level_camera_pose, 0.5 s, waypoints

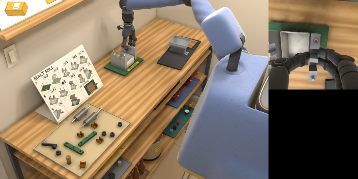R -31 1188 1947, 2 100 2, 55 -3 84, 14, tips 0 -18 175, 15 19 177, -15 18 177. Base. Camera 1297, 0 63 78, 100 -1 0
R492797737502600502555497584014t500500500i500500500m500500500 B500500500

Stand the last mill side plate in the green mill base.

R493801737501600503555497584000t500505498i500495498m500495498
